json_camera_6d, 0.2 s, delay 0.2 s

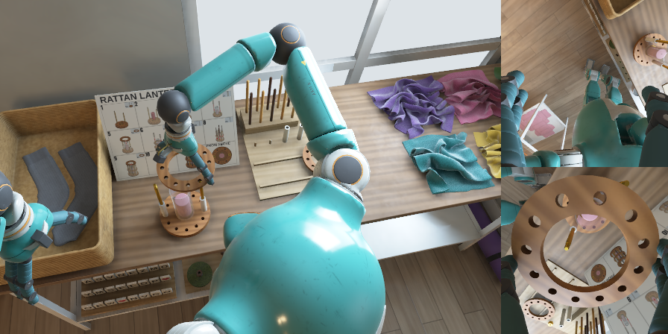R -172 -5 1027, -3 52 85, -82 -51 28, 126, tips 0 -83 141, 12 82 142, -12 82 142. L -340 154 672, -3 52 86, 39 -78 49, 126, tips 0 75 145, 12 -74 147, -12 -74 147. Base. Camera 1162, 4 -52 -85
{"right": {"position": [-0.172, -0.005, 1.027], "rotation": [-0.577, 0.685, -0.444, -0.816, -0.507, 0.278], "gripper": 0.126, "thumb": [0.000, -0.083, 0.141], "index": [0.012, 0.082, 0.142], "middle": [-0.012, 0.082, 0.142]}, "left": {"position": [-0.340, 0.154, 0.672], "rotation": [-0.919, -0.352, 0.176, 0.392, -0.781, 0.486], "gripper": 0.126, "thumb": [0.000, 0.075, 0.145], "index": [0.012, -0.074, 0.147], "middle": [-0.012, -0.074, 0.147]}, "base": [0.000, 0.000, 0.000]}

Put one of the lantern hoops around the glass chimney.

{"right": {"position": [-0.202, 0.028, 1.051], "rotation": [-0.584, 0.681, -0.441, -0.811, -0.513, 0.282], "gripper": 0.126, "thumb": [0.000, -0.069, 0.147], "index": [0.012, 0.069, 0.147], "middle": [-0.012, 0.069, 0.147]}, "left": {"position": [-0.341, 0.154, 0.672], "rotation": [-0.919, -0.352, 0.177, 0.392, -0.781, 0.485], "gripper": 0.126, "thumb": [0.000, 0.075, 0.145], "index": [0.012, -0.074, 0.147], "middle": [-0.012, -0.074, 0.147]}, "base": [0.000, 0.000, 0.000]}
